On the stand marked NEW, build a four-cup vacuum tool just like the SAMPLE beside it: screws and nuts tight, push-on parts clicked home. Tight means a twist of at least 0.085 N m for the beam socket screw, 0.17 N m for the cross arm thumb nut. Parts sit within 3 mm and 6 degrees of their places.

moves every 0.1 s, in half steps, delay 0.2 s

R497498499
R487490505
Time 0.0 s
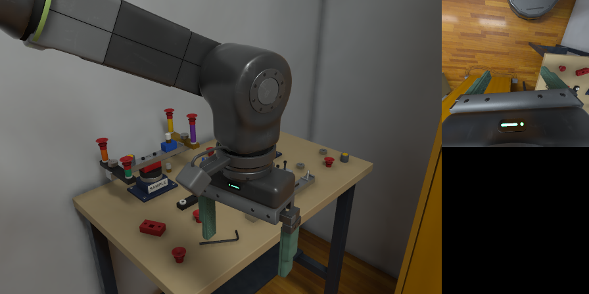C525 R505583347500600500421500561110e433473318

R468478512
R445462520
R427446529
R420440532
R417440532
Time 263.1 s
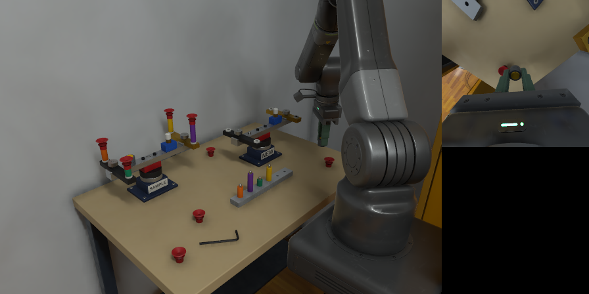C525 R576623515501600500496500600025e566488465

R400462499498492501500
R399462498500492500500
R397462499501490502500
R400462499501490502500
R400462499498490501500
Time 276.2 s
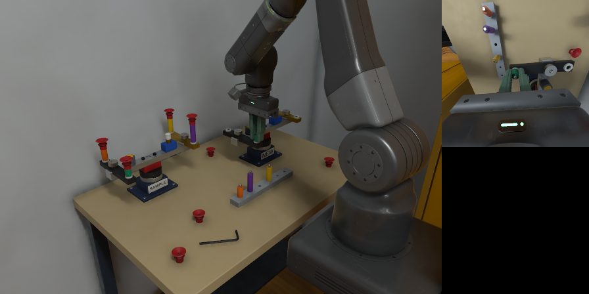C525 R524609493499600499432500574023e543478439

R498472494
R493458480500500500504
R479482448
R466516418502500499500
R459534404
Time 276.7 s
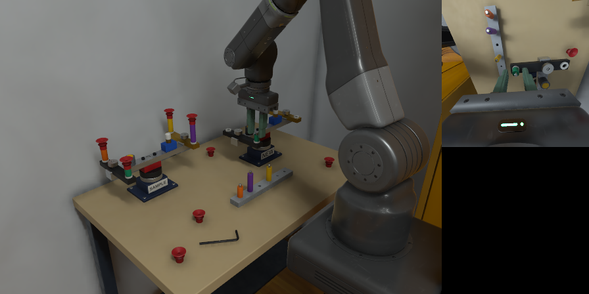C525 R524604491499600499432500574031e545475435

R459538404
R460540405
R464542415500500500500
R478544444
R491542474
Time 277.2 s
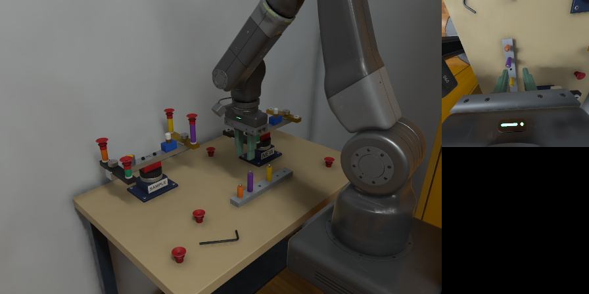C525 R513612467500600500432500574031e538475426

R497526492
hold
hold
hold
hold
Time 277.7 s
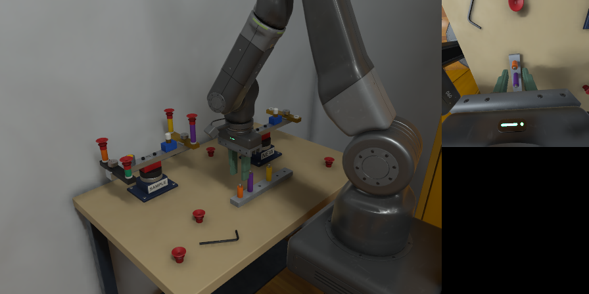C525 R510620460500600500432500574031e530478426

R503514500
R504532499
R503548498
R502554499500498500500
R502546499
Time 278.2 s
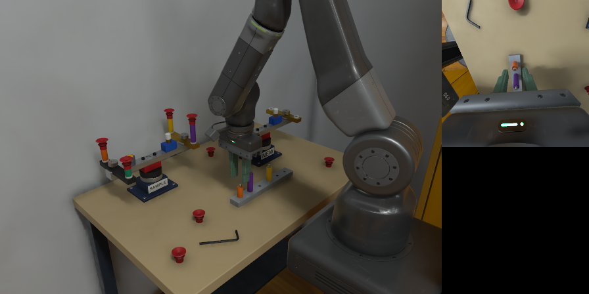C525 R510624460500600500432500574031e528480429

R502530499
R503514498
hold
hold
R500498500500500500470
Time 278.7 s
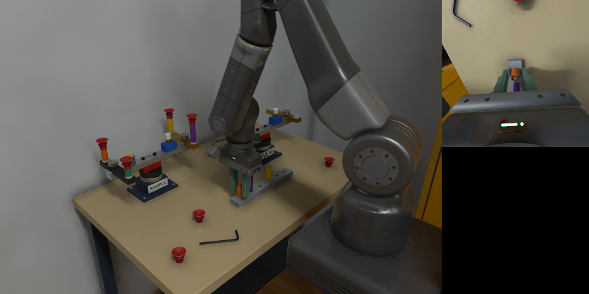C525 R510634460500600500432500573031e519487434

hold
R500500500
hold
R502500499
hold
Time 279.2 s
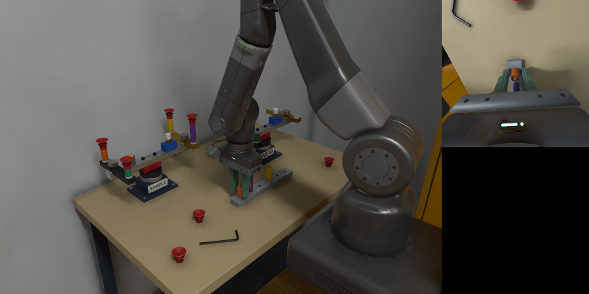C525 R510634460500600500432500573018e519487435

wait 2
R503474500
R502448509
R497436540
R493440575
R490446594
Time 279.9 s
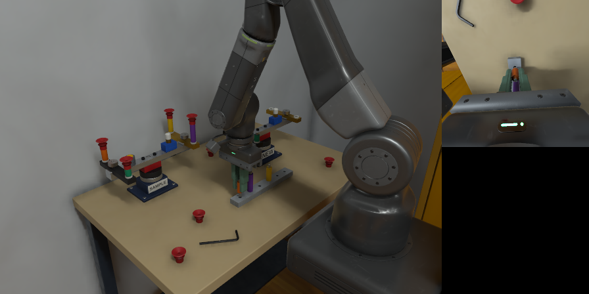C525 R510629460500600500432500573015e523483432

R491448599
R491448599
R490448597
R490448597
R490448597
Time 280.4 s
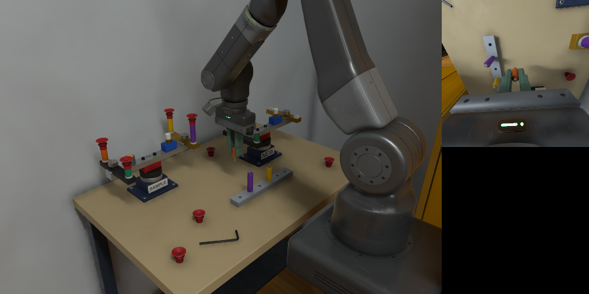C525 R508614484500600499432500573015e533480437

R491448596
R491456589
R495486561
R497514530
R499518508
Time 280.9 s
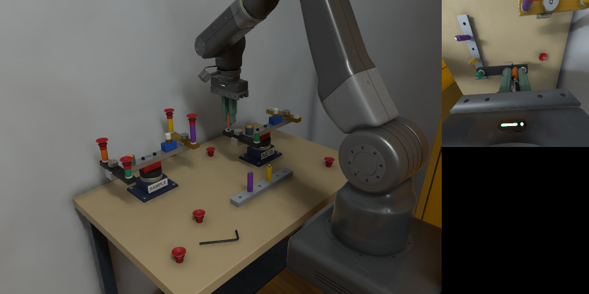C525 R505600511500600499432501573015e535483446

hold
hold
hold
R500504497501502502500
R500510497500502503500
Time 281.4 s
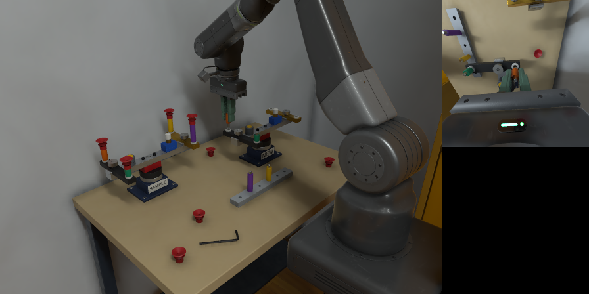C525 R504603515500600500432500573015e534486449

R500510497
R500508497
R500508497
R502510499
R502510499
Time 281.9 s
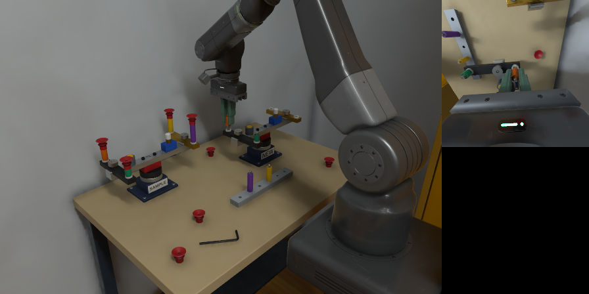C525 R504605514499600499432500574015e533487450

R502508499
R500508497
R500508497
R500510497
R502514499
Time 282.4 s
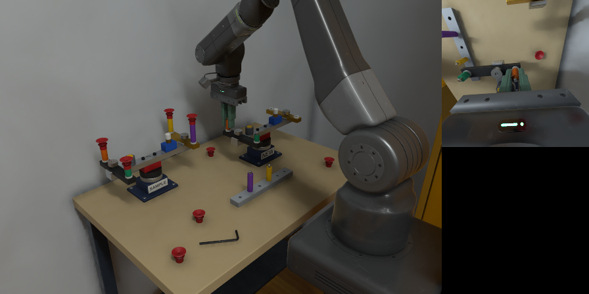C525 R504608514499600500432500574015e533488451

R502518499
R502520499
hold
R500522497
hold
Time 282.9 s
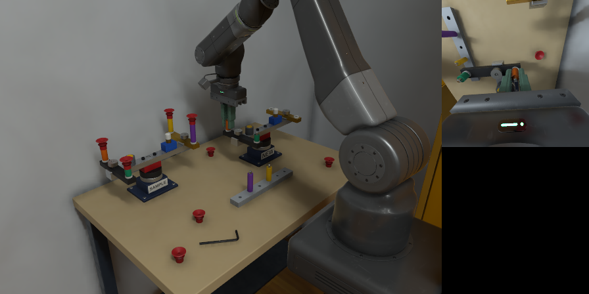C525 R504608514499600500432499574015e532488451

hold
R502514499
R500506497
R500500497
R500496497
R502494499
hold
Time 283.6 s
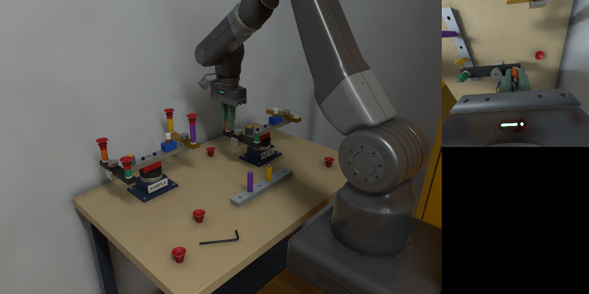C525 R504608514499600500432500574015e532488451

hold
R500498497500500500500
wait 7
R500498497500500500512
hold
hold
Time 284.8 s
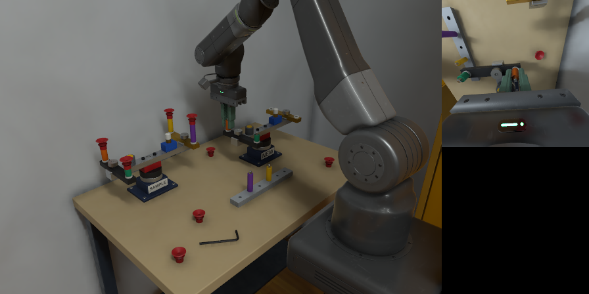C525 R504608514500600500432500574015e532488451

hold
R502494499
R502472499500504500500
R503452498501508502500
R510448487501520502500
